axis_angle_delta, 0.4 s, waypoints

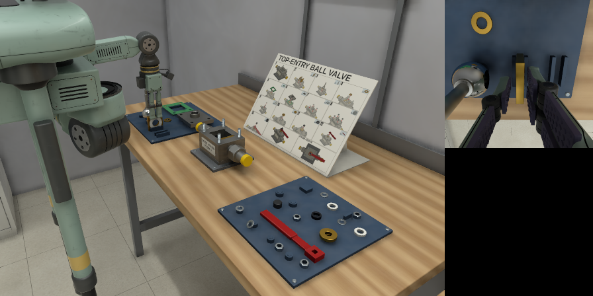R 480 312 68, 0 0 -100, 0 -100 0, 20. Base. Camera 73 -834 534, 46 76 -46, 85 -52 0

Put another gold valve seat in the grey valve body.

position: 0.0 0.0 0.0; rotation: -0.44 -0.12 -0.89 0.6; gripper: 0.9
base: 0.0 0.0 0.0
